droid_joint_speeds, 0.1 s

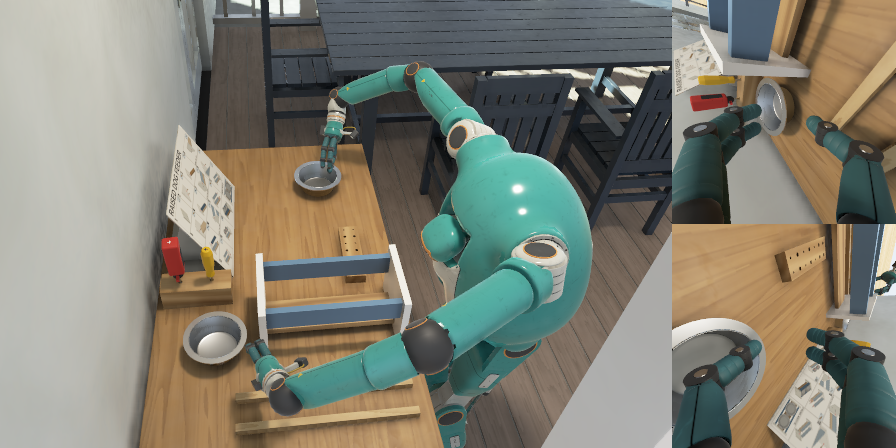R joints 39 96 -69 65 -12 77 63, 365 -528 137, 23 73 -65, 25 60 76, 49, tips 0 -34 145, 12 33 146, -12 33 146. L joints 97 56 -125 64 18 46 73, 609 200 140, 25 -75 -61, -25 56 -79, 50, tips 0 34 146, 12 -32 146, -12 -33 147. Torso joints 478. Base. Camera 566 958 1283, -11 -72 -68, -99 12 4

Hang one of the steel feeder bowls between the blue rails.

[0.05, -0.26, -0.12, -0.90, -0.39, 0.20, -0.14, 0.61, 0.000, 0.000, 0.000, 0.000, 0.000, 0.000, 0.000, 0.000, 0.000, 0.03, -0.41, -0.04, -0.19, -0.47, -0.47, 0.72, 0.61, 0.000, 0.000, 0.000, 0.000, 0.000, 0.000, 0.000, 0.000, 0.000, 0.014, 0.000, 0.000, 0.00]
